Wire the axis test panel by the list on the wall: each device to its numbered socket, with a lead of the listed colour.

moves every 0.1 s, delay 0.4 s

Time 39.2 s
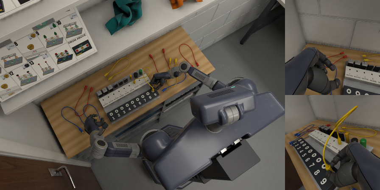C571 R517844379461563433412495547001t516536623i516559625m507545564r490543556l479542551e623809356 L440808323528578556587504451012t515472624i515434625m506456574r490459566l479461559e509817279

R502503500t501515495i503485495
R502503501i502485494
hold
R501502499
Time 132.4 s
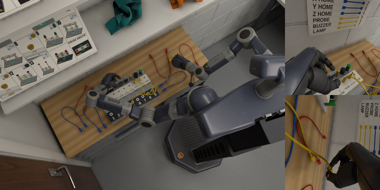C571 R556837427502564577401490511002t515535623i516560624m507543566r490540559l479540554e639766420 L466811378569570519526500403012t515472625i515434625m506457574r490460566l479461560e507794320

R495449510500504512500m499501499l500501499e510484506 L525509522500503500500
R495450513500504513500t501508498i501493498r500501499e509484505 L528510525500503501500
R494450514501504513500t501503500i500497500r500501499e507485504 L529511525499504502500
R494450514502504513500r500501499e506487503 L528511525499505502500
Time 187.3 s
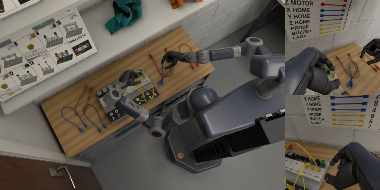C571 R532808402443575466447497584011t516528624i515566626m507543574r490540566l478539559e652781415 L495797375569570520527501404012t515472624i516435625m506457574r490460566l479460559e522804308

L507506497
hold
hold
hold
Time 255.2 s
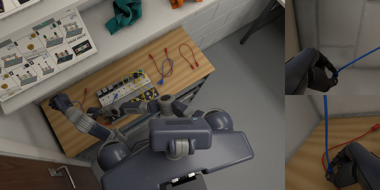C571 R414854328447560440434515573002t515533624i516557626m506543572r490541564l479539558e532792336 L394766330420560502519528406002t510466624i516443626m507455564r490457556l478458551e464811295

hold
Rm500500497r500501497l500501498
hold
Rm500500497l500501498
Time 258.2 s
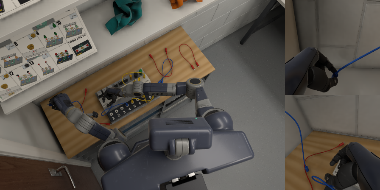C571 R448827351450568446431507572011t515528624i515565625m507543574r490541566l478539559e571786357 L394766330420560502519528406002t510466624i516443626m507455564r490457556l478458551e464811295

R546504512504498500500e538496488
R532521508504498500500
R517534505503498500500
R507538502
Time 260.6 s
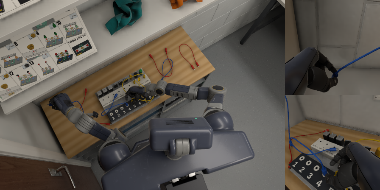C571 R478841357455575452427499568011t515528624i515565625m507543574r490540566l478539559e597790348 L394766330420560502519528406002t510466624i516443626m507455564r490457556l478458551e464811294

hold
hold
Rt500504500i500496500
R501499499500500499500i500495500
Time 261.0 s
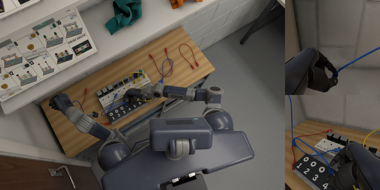C571 R475841354455575452427499568011t515528624i515565625m507543574r490540566l479539560e594792348 L394766330420560502519528406002t510466624i516443626m507455564r490457556l478458551e464811294

Rt500504500i500495500
Rt500504500i501494500
R501501500t500504500i501494500
R503502500t500504500i501494500
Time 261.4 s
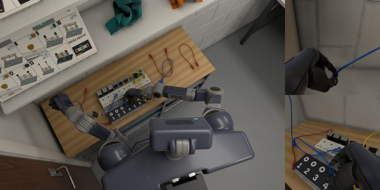C571 R475841354454575452427499568010t515529624i515565626m507543574r490540566l479539560e594792347 L394766330420560502519528406002t510466624i516443626m507455564r490457556l478458551e464811294

R503504499t500504500i501494500
R502506498t500501500i500498499
R503509498t500505499i501493498l500500499e500500501
R504512499500500499500t500510497i501489496m500500497r500501498l500500498e500500501
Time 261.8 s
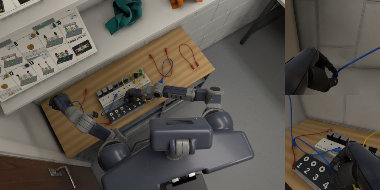C571 R475842354455575452427500568001t515534624i516558626m507543574r490540566l479539560e594792348 L394766330420560502519528406002t510466624i516443626m507455564r490457556l478458551e464811294

R504514499r500500497l500500497e499501500
R504515498t500513497i501491497m500500497r500500497
R504515497t500515496i502490496m500500497r500500497l501500497
Rt499514497i501491497m500500497r500500497
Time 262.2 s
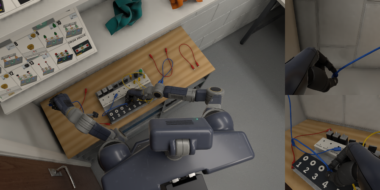C571 R476842354454575452427499569000t516534625i517553626m507543574r490540566l479539560e595792347 L394766330420560502519528406002t510466624i516443626m507455564r490457556l478458551e464811294

R502509496
R499503496m500501498r500501498l500501499
R499503497
hold
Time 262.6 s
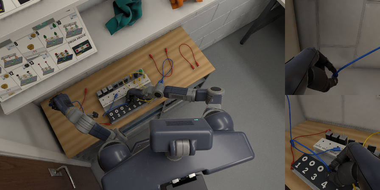C571 R476843355453574452428498569000t517534625i517552626m507543570r490540562l479539557e595792348 L394766329420560502519528406002t510466624i516443626m507455564r490457556l478458551e464811294

Rt500514496i502487496m500500498r499501499l500501499
Rt500515495i502486495r499501498l500501498
Rt500516495i503485495m500500497
hold
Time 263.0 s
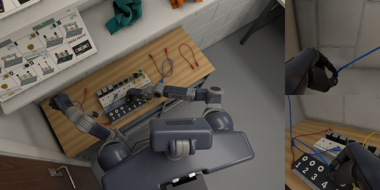C571 R476842355454575452427500569000t516536626i516553626m507544568r490541560l479540555e595792348 L394766330420560502519528406002t510466624i516443626m507455564r490457556l478458551e464811295

Ri503484494m500501498r500501498l500501498
R500503497
hold
hold
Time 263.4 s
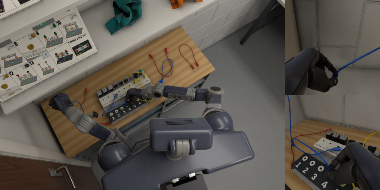C571 R476842355454575452427500569000t516536625i516553626m507544566r490542558l478541553e595792348 L394766330420560502519528406002t510466624i516443626m507455564r490457556l478458551e464811295

hold
R500503497 L500500500500506500500
L501500501500512500500
L501499501500514500500
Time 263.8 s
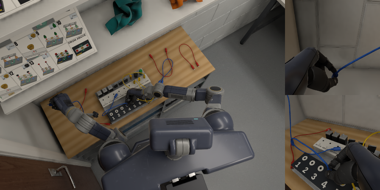C571 R476843355455575452427500569000t517536626i519553626m507545564r490542557l478542551e595792348 L394766330420560502519528406002t510466624i516443626m507455564r490457556l478458551e464811295

L500499501500515500500
L500500502500515500500
L501500502500514500500t503488496i501510496
L501500501500514499500t503489497i501510497
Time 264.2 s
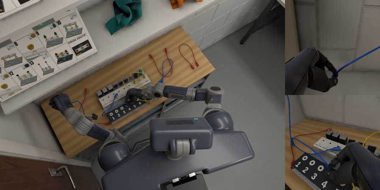C571 R476843355455575452427500569000t517537625i519553626m507545564r490542557l478542551e595792348 L394766331420560509511528405002t510466624i516443626m507455564r490457556l478458551e463810295

L500499501501514499500
L500499501501509500500e494495506
hold
hold
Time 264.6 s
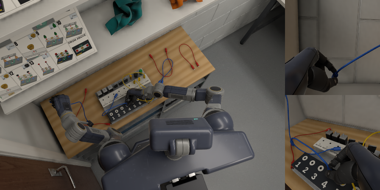C571 R476843354455575452427500569000t517537625i519553626m507545564r490542557l478542551e595792348 L395766332424560526490528405002t510465624i516443626m507455564r490457556l478458551e458809296

hold
hold
hold
L499500498
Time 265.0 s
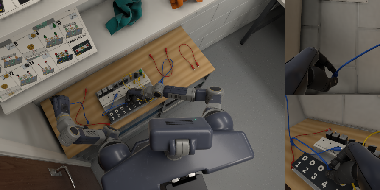C571 R476843354455575452427500569000t517537625i519553626m507545564r490542556l478542551e595792348 L395766333428560536477529407002t511465624i516442627m507455564r490457556l478458551e455807298

hold
hold
hold
hold
hold
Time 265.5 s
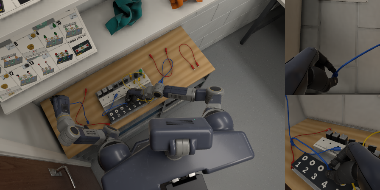C571 R476843354455575452427500569000t517537625i519553626m507545564r490542556l478542551e595792348 L395766333428560536477529407002t511465624i516442627m507455564r490457556l478458551e455807298

hold
Le496503492
Le493504486
hold
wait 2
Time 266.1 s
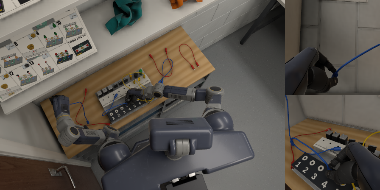C571 R476843354455575452427500569000t517537625i519553626m507545564r490542556l478542551e595792348 L395766333428560536477529407002t511465624i516442626m507455564r490457556l478458551e455807298

hold
hold
hold
L498490500499500500500
L495486502498501500500
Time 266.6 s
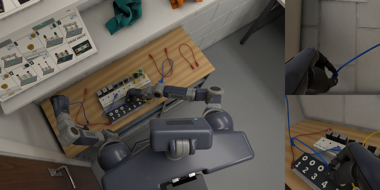C571 R476843354455575452427500569000t517537625i519553626m507545564r490542556l478542551e595792348 L395766333428560536477529407002t511465624i516442627m507455564r490457556l478458551e453809294

L491508506497502500500
L487536508497502499500
L486549508497502499500t502488497i502513496
L486551508496502500500t502489497i502512496
L486551509495503501500t502487496i502513495m500500499
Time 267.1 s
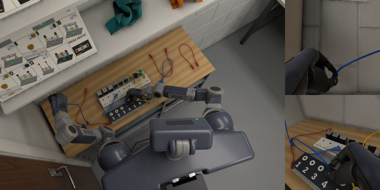C571 R476843354455575452427500569000t517537625i519553626m507545564r490542556l478542551e595792348 L393763334429560535476527407002t511465624i516442627m507455564r490457556l478458551e449806298

L486551509495503500500t503485495i503515494r500500499
L486550509495503500500t503483495i503516494
L486550509495503501500t503482494i503518493
L487550509495503501500t504481493i503519492
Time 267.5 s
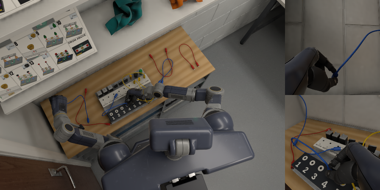C571 R476843354455575452427500569000t517537625i519553626m507545564r490542556l478542551e595792348 L387784338430563534474521406002t510465624i516443626m507455564r490457556l478458551e458812287

L487550508495503500500
L486550508495503500500
L486550509495503501500i500518493
L487550509496503501500
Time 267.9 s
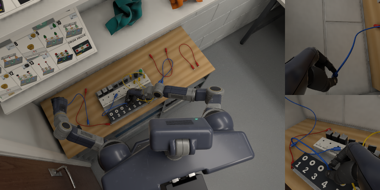C571 R476843354455575452427500569000t517537625i519553626m507545564r490542556l478542551e595792348 L380807343432566532469514406001t509465624i516443626m507455563r490457556l478458551e464815281

L487550508496503501500t508483495
L488547508497502501500t509483495i503520492
L489543507497502501500
L493535505
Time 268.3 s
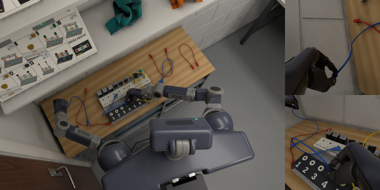C571 R476843354455575452427500569000t517537625i519553626m507545564r490542556l478542551e595792348 L374829347433568530465506407000t507463623i518443626m507455563r490457556l478458551e464815280

L496527503499501501500
L498520501
L500514499499500500500t509487497i501513495
L501507499t508492498i500509497
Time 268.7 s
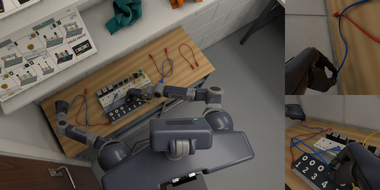C571 R476843354455575452427500569000t517537625i519553626m507545564r490542556l478542551e595792348 L369850350433569529462501408000t507464623i518443626m507455563r490457556l478458551e461814282

hold
Lt506488496i500510496
Lt503488497i501508497
L500501500t502487496i501511496
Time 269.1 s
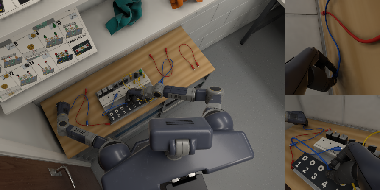C571 R476843354455575452427500569000t517537625i519553626m507545564r490542556l478542551e595792348 L368857351433568528461500408000t509465624i518443626m507455563r490457556l478458551e460814283

Lt501491498i501508498
Lt500497499i500503499
Lt500501500i500499500
Lt501502500i500498500
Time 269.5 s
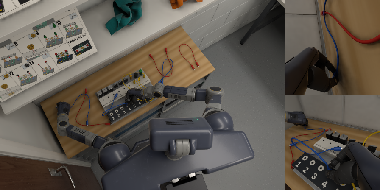C571 R476843354455575452427500569000t517537625i519553626m507545564r490542556l478542551e595792348 L368858351433569528461500408002t513466624i516443626m507455563r490457556l478458551e460814283

Lt501503500i500496500
Lt500503500i499495500
Lt501506500i499490500m500499503r500500503l500500502
Lt502504500i499490500m500500505r500500504l501502505
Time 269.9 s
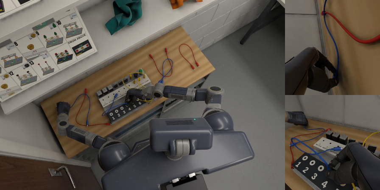C571 R476843354455575452427500569000t517537625i519553626m507545564r490542556l478542551e595792348 L368858351433568528461500408004t512468625i516442626m507455563r490457556l478458551e459814283

Lt502501499i499492499m500503506r500502504l500502503
Lm500502506r500503506l501502505
L500498499m500499504l500500503
L500486499t501494500i501503500m499499505r500501505l501501504
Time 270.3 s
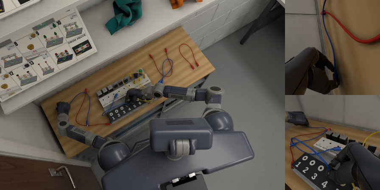C571 R476843354455575452427500569000t517537625i519553626m507545564r490542556l478542551e595792348 L368858351433569528461500408012t513472625i515436626m507455564r490457557l478458552e459814283

L500472499t502488498i502511499m500500501r500499500l500500501
L501466499t502483495i503517496m500500497r500500497l500500498
L500467499t500504501i500501501m500500501r500500501l500500501
L500478500r500500502
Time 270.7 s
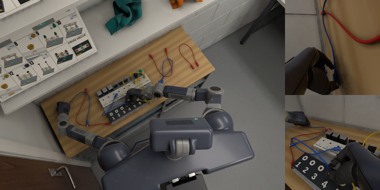C571 R476843354455575452427500569000t517537625i519553626m507545564r490542556l478542551e595792348 L368857351433569528461500408014t515472624i515430625m507456571r490460564l479460557e459814283

Lm500501503r500500502l500500502
Lm500500502r500500501
Li499499500m500500501
Rm500500499r500501499 L500499499
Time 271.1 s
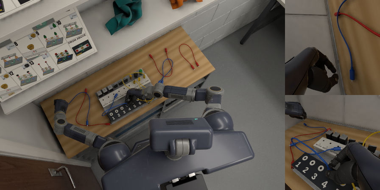C571 R476843354455575452427500569000t517537625i519553626m507545564r490542556l478542551e595792348 L368844351433569528461500408000t516464623i516440624m506456572r490460564l478461558e460814283

Rt499510496i500489496m500499501r500500501l501499501
Rt498500498i499500499m500499505r500499504l501498504
Rt498493499i498510499m500498508r500498508l500499505
Rt498491499i498513499m500499508r500499505l500499504
Rt498491500i497513499m500500506
Rt499495500m500500502r500500502l500500502
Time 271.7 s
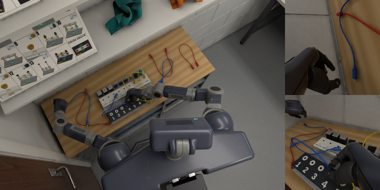C571 R476843354455575452427500569000t517537625i518554626m507545563r490543556l478542551e595792348 L368843351433569528461500408011t515472625i515435626m506457574r490460566l478461559e459814284

Rt500499500i499501500m499500503
R501499499m499500503r500500502 L501498499
R502495500t500501500i500498500r500500502l501500501 L504490497501501500500
R504490502m500501503 L509479495501503500500
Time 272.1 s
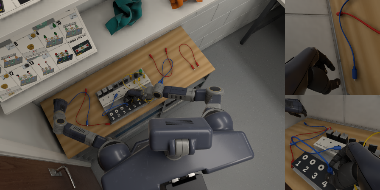C571 R476843354455575452427500569011t515529624i516565625m507543572r490541563l478540556e595792348 L368843351433569528461500408011t515472625i515435626m506457574r490460566l478461559e459814284

R505485504501499500500r500499501 L514467493500508501500
R506481504503498499500i500499500m500500499l500499501 L519460492500514501500
R506477505506497498500m500500499 L528466496501517501500
R507475506507496497500e504481514 L537478501501519501500
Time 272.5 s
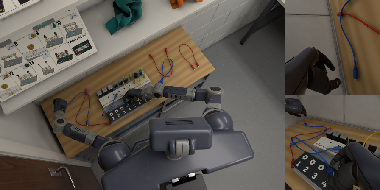C571 R476843354455576452427500569013t515527624i515567625m506543574r490541565l478540558e595792348 L369841350433569529461500408011t515472625i515435626m506456574r490460566l478461559e460814283

R509475507508495496500 L540488505501520501500
R510476507509494496500 L540493506501520501500
R511478507509494497500 L539497506501520501500
R513481507509494498500 L537497506502519501500
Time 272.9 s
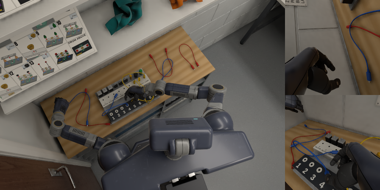C571 R478835356458578455425498567012t515528624i515566625m506544575r490540566l478539559e597788350 L377827348438567541445500416011t515472625i515435626m506457574r490460566l478461559e459814282

R514483507509494498500 L536498507502519500500
R514484506509494497500 L535498507501520500500
R514484506509494497500 L533499507501520501500
R514485506509494498500e510481504 L533499507502520500500
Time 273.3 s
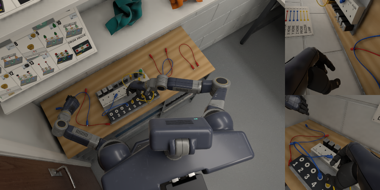C571 R483825360466586462420494560012t515528624i515566625m506544575r490540566l478539559e600779356 L395823351451565558423500436011t515472625i515435626m506456574r490460566l478461559e462815280

R515485506509494499500 L534499506501519500500
R515485506509494499500 L534499506501519500500
R515485507510495499500 L534500507502519500500
R515485507510495499500 L534500508502519500500
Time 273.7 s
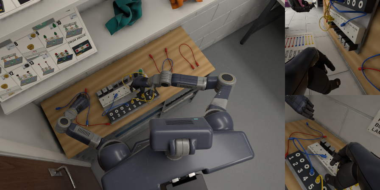C571 R489818364472592472415490551012t515528624i515566625m506544575r490540566l478539559e604772358 L411823355470564571408500461011t515472625i515435626m506456574r490460566l478461559e462815279

R516485507509494499500 L535500508502519500500
R516485507509494500500 L536501508501520500500e500498510
R517484507509494500500 L538503509501520499500
R519483508509495500500e515484493 L539505509502519499500
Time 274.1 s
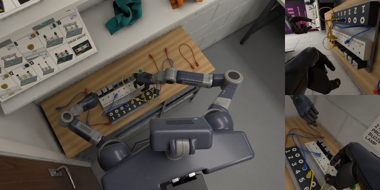C571 R496812368475595483411484542012t515528624i515566625m506544575r490540566l478539559e610765358 L426823359491562578401500489011t515472625i515435626m506456574r490460566l478461559e462815280

R520482509509495500500 L535514508502519499500
R520482509509495501500 L528526507501518499500
R519483509506496501500 L515534504501514500500
R516485508503498500500 L504535500501509500500
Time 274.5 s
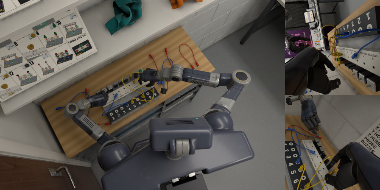C571 R503805371477597495407480532012t515528624i515566625m506544575r490540566l478539559e616760355 L443823363515560578402500518011t515472625i515435626m506456574r490460566l478461559e462814283

R510491504 L500523499
R503496500
hold
L500500498
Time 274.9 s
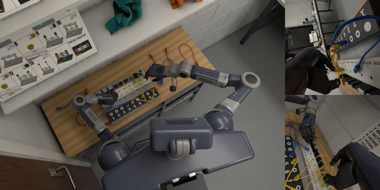C571 R511798376476597505406476523012t515528624i515566625m506544575r490540566l478539559e624755350 L456834366535558573410500543011t515472625i515435626m506456574r490460566l478461559e461813286

hold
hold
R499500499
R499501499
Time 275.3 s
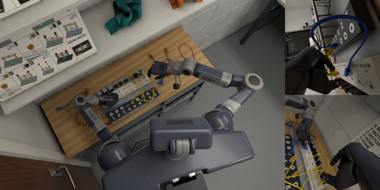C571 R514795378476597506406476522012t515528624i515566625m506544575r490540566l478539559e625755348 L456839366537558572411500546011t515472625i515435626m506456574r490460566l478461559e461813286

hold
hold
hold
L500507500
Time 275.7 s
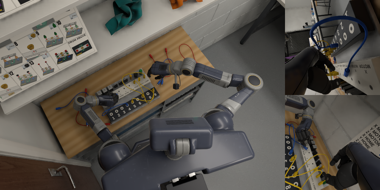C571 R514796378476597506406476522012t515528624i515566625m506544575r490540566l478539559e625755349 L456840366537558572411500546011t515472625i515435626m506456574r490460566l478461559e461813286

L500514500499500501500
L500516500
L500514499499500501500
L500511499
L500508499
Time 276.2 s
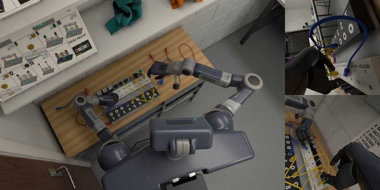C571 R514796378476597506406476522012t515528624i515566625m506544575r490540566l478539559e625755349 L456841366537558572411500546011t515472625i515435626m506456574r490460566l478461559e461813286

L500504499
hold
hold
Lt501494500i501506500
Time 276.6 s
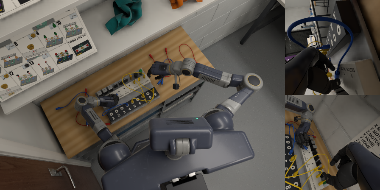C571 R514796378476597506406476522012t515528624i515566625m506544575r490540566l478539559e625755349 L456847366536560571411500546011t515472625i515435626m506456574r490460566l478461559e461813286

hold
Lt501493500i501506500
Lt500494500i501507500
Lt500494500i501507500
Lt501496498i501506498
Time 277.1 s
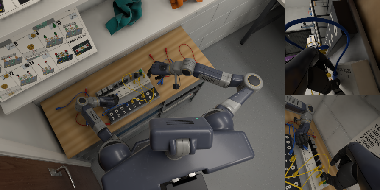C571 R514796378476597506406476522012t515528624i515566625m506544575r490540566l478539559e625755349 L456848366536560572411500546010t514471625i515435626m506457574r490460566l478461559e461813286

Lt501490496i502511495m500500498r500500498l501500499
Lt502484493i503518492m500500497r500500497l501500497
Lt502482494i503519493
Lt502483494m500500497r500500497
